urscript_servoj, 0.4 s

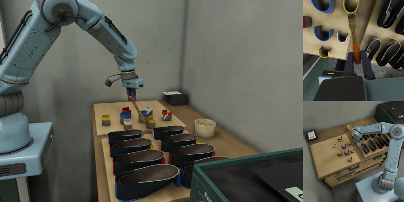R joints 38 38 64 111 -66 64 4, 534 45 171, 12 -3 -99, 46 -88 8, 16. Torso joints 467. Camera 357 -820 416, 29 92 -28, 96 -29 3
servoj([0.6698, 0.6620, 1.1232, 1.9337, -1.1467, 1.1209, 0.0638])
rq_move(198)
set_torso([0.467])

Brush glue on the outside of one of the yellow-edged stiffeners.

servoj([0.7590, 0.7179, 1.1829, 1.8857, -1.2157, 1.1503, -0.4279])
rq_move(255)
